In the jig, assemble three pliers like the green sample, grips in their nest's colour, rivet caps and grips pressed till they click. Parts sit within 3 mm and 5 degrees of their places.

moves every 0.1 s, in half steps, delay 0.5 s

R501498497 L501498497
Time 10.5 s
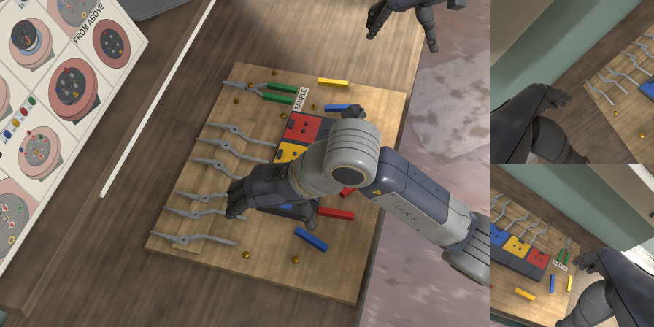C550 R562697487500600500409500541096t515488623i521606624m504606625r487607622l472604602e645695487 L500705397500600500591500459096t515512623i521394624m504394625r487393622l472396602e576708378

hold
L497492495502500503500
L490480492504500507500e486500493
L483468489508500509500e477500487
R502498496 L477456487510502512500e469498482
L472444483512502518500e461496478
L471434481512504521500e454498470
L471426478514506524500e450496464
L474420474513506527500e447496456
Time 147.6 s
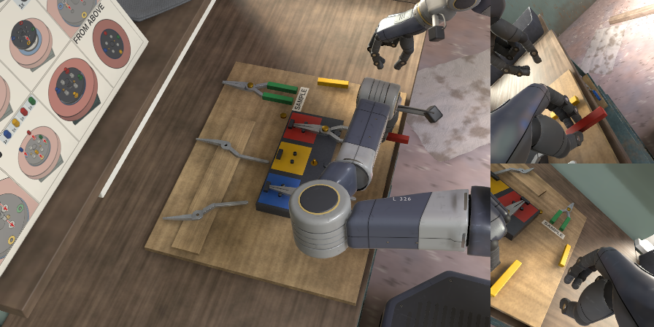C550 R567745523500600500405500531021t515529624i523565625m506564625r490540566l478539559e660728533 L560759484498600501467500406009t515466624i524441625m506442626r490457556l478458551e517701390

hold
L492498502e500498500
L480498504e500496500
L468500508e500500500
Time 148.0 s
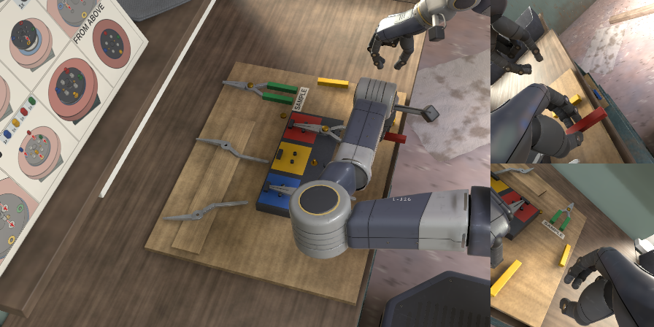C550 R567745523500600500405500531021t515529624i523565625m506564625r490540566l478539559e660728533 L558759485498600501467500406009t515466624i524441625m506442626r490457556l478458551e518701390

L458500511e500506496
L455498510500504500500e501508497
L458498506500506500500e501508497
L467500506e501510497
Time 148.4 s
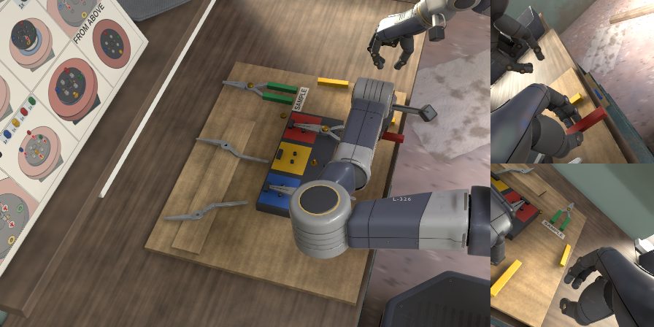C550 R567745523500600500405500531021t515529624i523565625m506564625r490540566l478539559e660728532 L558759485498600501467500406009t515466624i524441625m506442626r490457556l478458551e517701389

L477500503e501506502
Le501502502
L497498499
hold
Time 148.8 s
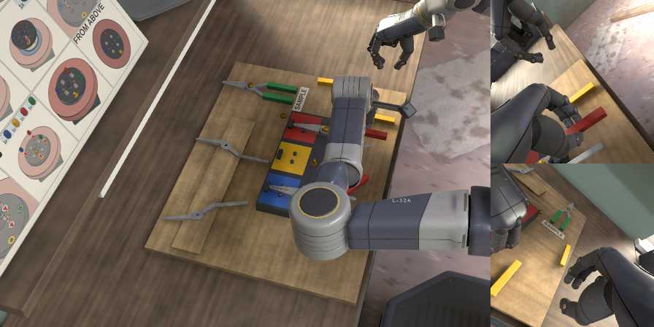C550 R567745523500600500405500531021t515529624i523565625m506564625r490540566l478539559e660728532 L548759488498600500465500406009t515466624i524441625m506442626r490457556l478458551e518702389

hold
Lt500493498i499503499m500504498
Lt501500500i500500501m500501500
Lt500502500i500498500m500498500
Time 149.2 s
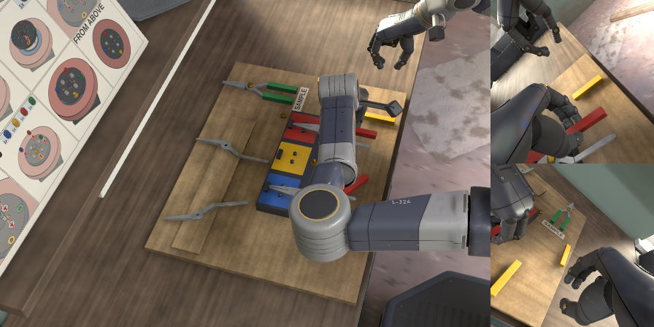C550 R567745523500600500405500531021t515529624i523565625m506564625r490540566l478539559e660728532 L544759489498600500464500407009t515466624i524441625m506442626r490457556l478458551e518703389

Lt500503500i500497500m500497500
Lt500503500i500496500m500496500
Li500497500
Li500499500m500497500r500500503l500501503
Lr500501504
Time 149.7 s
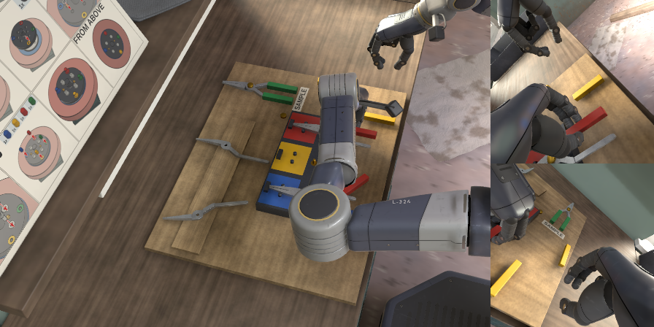C550 R567745523500600500405500531021t515529624i523565625m506564625r490540566l478539559e660728532 L544758489498600500464500407011t515467625i524440625m506441626r490457556l478458551e518703389

Li500499500m500499499r500504505l501502506
Lr500502505
Lr500500504l500500503
Lr500499503l500500502
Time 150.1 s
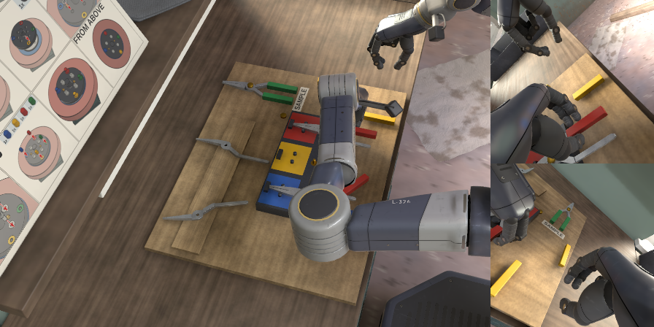C550 R567745523500600500405500531021t515529624i523565625m506564625r490540566l478539559e660728532 L543759489498600500465500407018t515470625i524437625m506437626r490457556l478458551e518703389

Lr500500502l500500502
Lr500500502
hold
R496498484500504500500t500499500i500501500m500501500 L502490499t500499500i500501500m500501500r500500501
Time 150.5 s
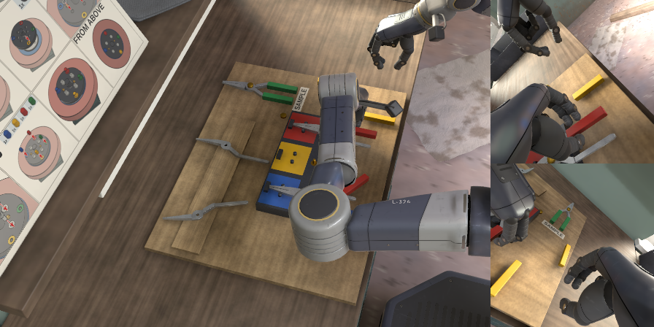C550 R567745523500600500405500531021t515529624i523565625m506564625r490540566l478539559e660728532 L543759489498600500465500407019t515470625i524436625m506436625r490460562l479461557e518703389

R487500457500510500500 L502474499
R480502432500516500500 L487466489500498500500
R473502415500522500500 L462468470500492500500
R470500405500524500500e351494547 L437476454502486499500e493488445
R468500401500524500500e323464546 L422490442501484497500e493496436
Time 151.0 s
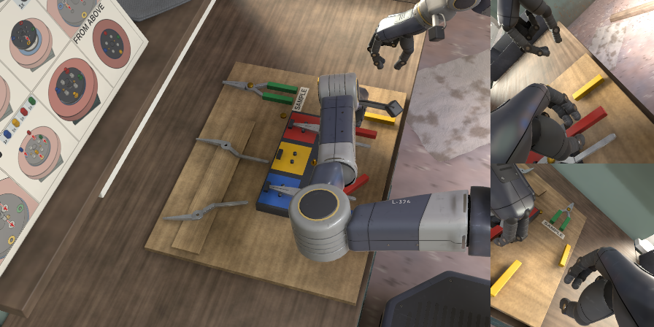C550 R567745523500600500405500531021t515529624i523565625m506564625r490540566l478539559e660728532 L543758489498600500464500407019t515470625i524436625m506436625r490459565l478461559e518703389

R469502403500524500500e306438527 L416498438499484498500e500504435
R469502403500524500500e299432495 L415500441500484500500e501506438
R469502403500524500500e302414467 L416498440500484500500e506506443
R469500403498524501500e317388440 L416498438500484500500e508506446
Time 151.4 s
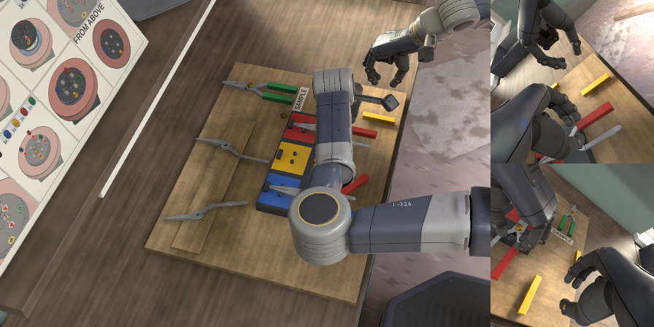C550 R562745508500600500410500544023t515528624i523565625m506565625r490540566l478539559e645729539 L538752485498600501468500405017t515469625i524437625m506437625r490459566l478461559e517700386

R471500402498524501500e343388416 L416500438500484500500e509506452
R470500400498522501500e371410396 L416498440500484500500e510508459
R474510408498520501500e404438395 L416498440500482500500e509506466
R479528421498518501500e431462408 L417500442498482501500e507500471
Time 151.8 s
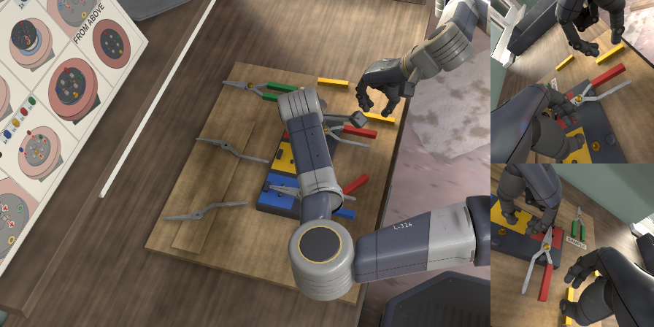C550 R555746487500600500420500560023t515528624i523566625m506565625r490540566l478539559e604718544 L519751472499600501480501402017t515469625i524437625m506437625r490459566l478461559e517700371

R485540445498514501500e457476432 L418500444498484501500
R492546472e479480459 L421502444500486500500
R500536491499502498500e492490484 L438514456500488500500
R502516499e498496496 L465530476498492501500
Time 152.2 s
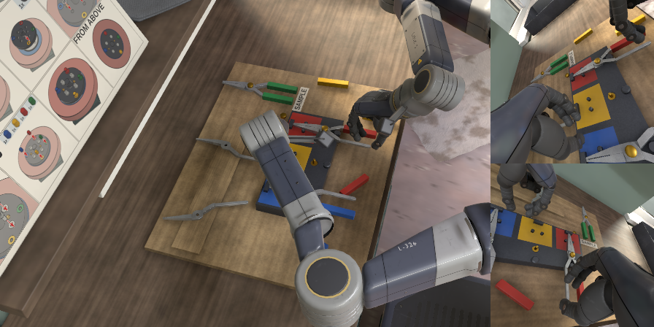C550 R548746469500600501430499571023t515528624i523566625m506565625r490540566l478539559e568695526 L503751461500600501491501400017t515469625i524437625m506437625r490459566l478461559e519701360

L486530491498496501500
L499514498
L502502499
hold
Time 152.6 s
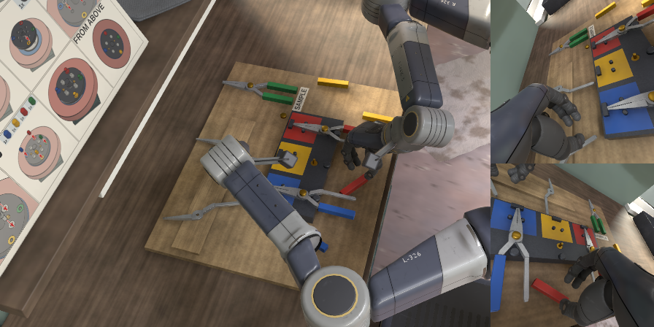C550 R545756457500600501438499578023t515528624i523566625m506565625r490540566l478539559e557689510 L482752446500600501505501400017t515469625i524437625m506437625r490459566l478461559e520702354

hold
hold
hold
R504500503 L505498504
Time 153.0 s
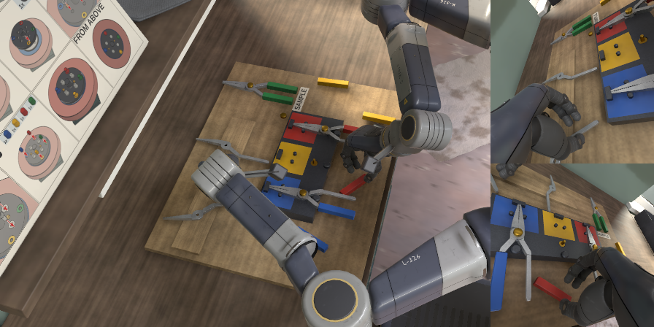C550 R544757457500600500438500578023t515528624i523566625m506565625r490540566l478539559e557688509 L479757444500600500508500400017t515469625i524437625m506437625r490459566l478461559e521705354

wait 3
R504510503500502500500e500498500
R505520504e499494498
R504524503e498496496
R503522501e497496495
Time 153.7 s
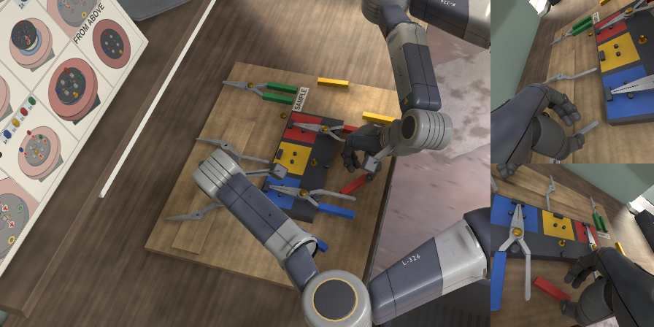C550 R545757457500600500438500578023t515528624i523566625m506565625r490540566l478539559e557688510 L479757445500600500508500400017t515469625i524437625m506437625r490459566l478461559e521705354

R503518501e498500496
R503510501e499500498
hold
R503500501
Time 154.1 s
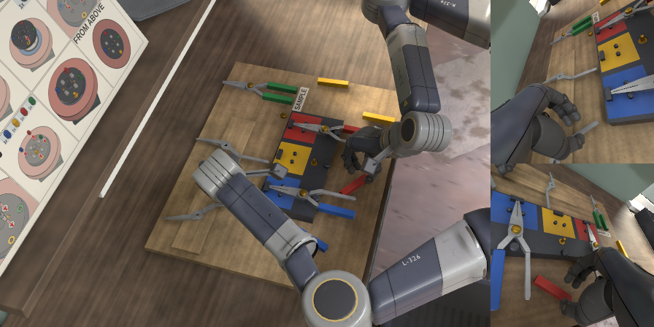C550 R545759457501600500438500579023t515528624i523566625m506565625r490540566l478539559e557688509 L479757445500600500508500400017t515469625i524437625m506437625r490459566l478461559e521705354

hold
hold
Rt500504500i500497500m500497500
Rt500505500i500496500m500496500
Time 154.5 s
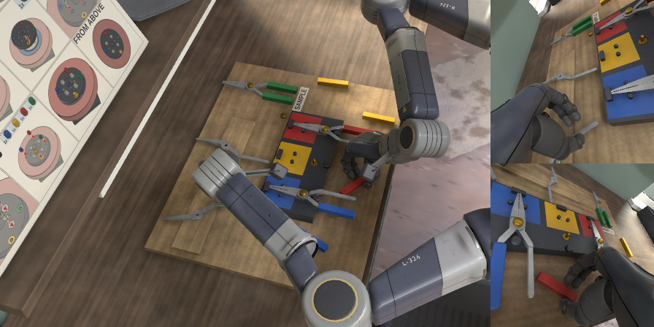C550 R545763457500600500438500579023t515528624i523566625m506565625r490540566l478539559e556688508 L479757445500600500508500400017t515469625i524437625m506437625r490459566l478461559e521705354

Rm500496500
Rt500504500i500496500m500496500
R502500499t500504500i500496500m500496500
Rt500504500i500496500m500496500
Rt500501500i500501500m500499500
Rt501506498i500498499m500498499r500501499
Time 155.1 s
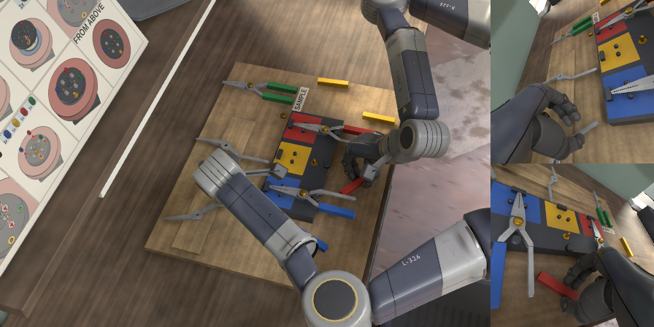C550 R545763458501600500438500579016t515532624i523563625m506562625r490540566l478539559e557688508 L479757445500600500508500400017t515469625i524437625m506437625r490459566l478461559e521705354

Rt501512496i499495498m500495497r500500497l501501498
Rt502514495i499493498m500494497l501501497
Rr500500497
Rt501513496i499493498m499493497r500500497l501500498e503520510
Rr500500497l500500498e505532513
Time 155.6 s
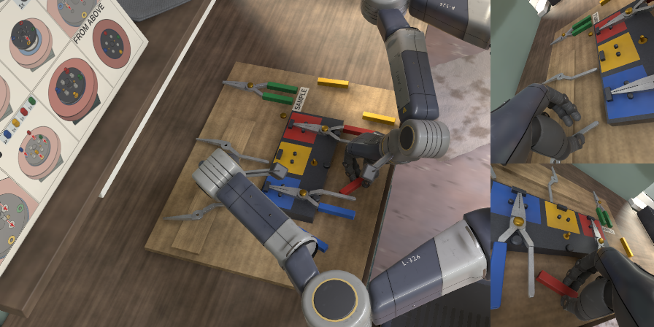C550 R545763457500600500438500579012t515533625i524560626m506560626r490540566l478539559e556688508 L479757445500600500508500400017t515469625i524437625m506437625r490459566l478461559e521705354

Rr500500497l500500498e507538512
R503492501
R503482501499496503500r500500497l500501498
R501468502501486502500e506456511 Le499500503
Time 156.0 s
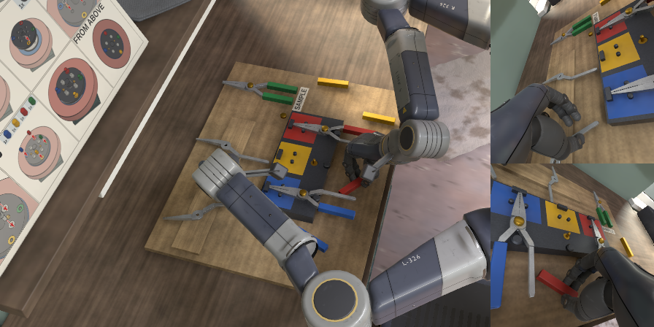C550 R545763457501600500438500579010t515535624i524560625m506560625r490540564l479540557e556688508 L479757445500600500508500400017t515469625i524437625m506437625r490459566l478461559e521705354

R500454504500474500500e512424519
R498458513500460500500r499501498l500501498e528424540
R494472523500446500500e548444565
R491486530500440500500e563458577
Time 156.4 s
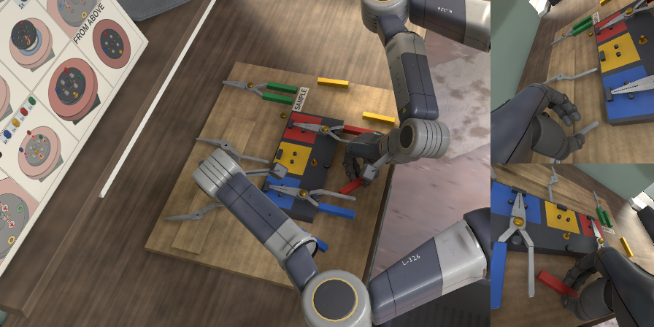C550 R545763457501600500438500579010t515535624i524559625m506559625r491540560l479540554e557694510 L479757445500600500508500400017t515469625i524437625m506437625r490459566l478461559e521705354

R489494531500438500500r500502499e575466583
R493498531500436500500e588472580
R498500530500436500500e596472576
R506500529498436501500e606494573
